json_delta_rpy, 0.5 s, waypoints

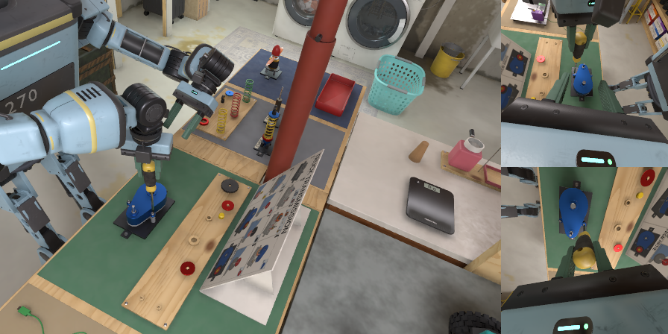R 472 -45 223, 1 -1 -100, 93 37 1, 32. L 468 89 270, -13 -78 -61, -99 16 -1, 55. Base. Camera 841 -521 884, -17 68 -71, 91 39 16

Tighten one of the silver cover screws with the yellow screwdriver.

{"right": {"position": {"x": 0.6, "y": 1.4, "z": -0.1}, "rotation": {"roll": -0.7, "pitch": 0.9, "yaw": 60.9}, "grip": 0.00}, "left": {"position": {"x": 0.2, "y": 0.6, "z": 0.6}, "rotation": {"roll": 0.0, "pitch": 0.0, "yaw": -0.1}}, "base": {"forward": -0.5, "left": -0.4, "turn_left": 0.0}}
